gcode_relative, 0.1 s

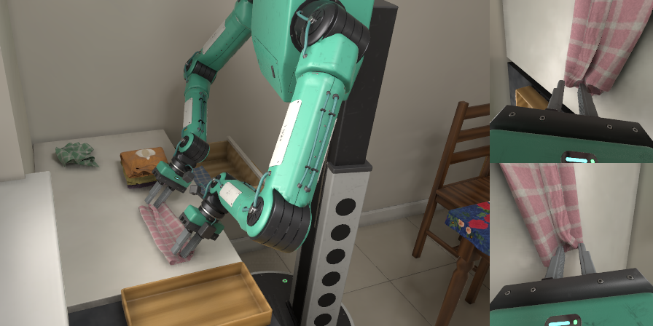R 441 -64 809, 62 17 -77, 74 20 64, 24. L 385 182 812, 61 16 -78, -75 -20 -63, 24. Base. Camera 491 1159 1633, -23 -84 -49, -97 22 7

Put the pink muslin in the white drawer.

T1 G91 G1 X0.9 Y0.6 Z1.8 A0.5 B0.2 C0.0 S32.4
T2 G91 G1 X1.8 Y0.7 Z0.7 A-0.1 B-0.3 C0.0 S31.7
